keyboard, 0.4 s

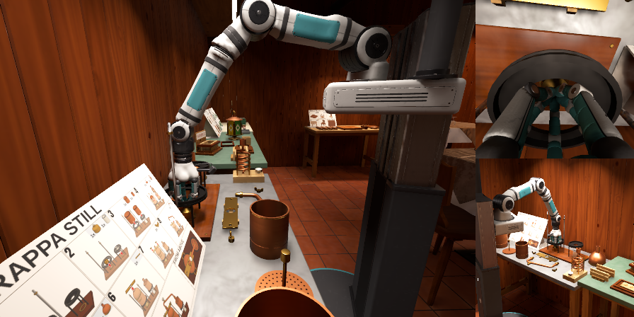R -191 347 695, -3 100 -3, -75 -4 -66, 4, tips 0 -10 145, 11 -3 146, 6 9 145, -6 8 145, -10 -4 145. Base. Camera 425, 0 26 96, 100 2 0

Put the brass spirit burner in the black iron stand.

> r1 z2 thumb 0 -7 3 index 12 -4 5 middle 6 9 6 ring -7 10 6 little -10 -3 5
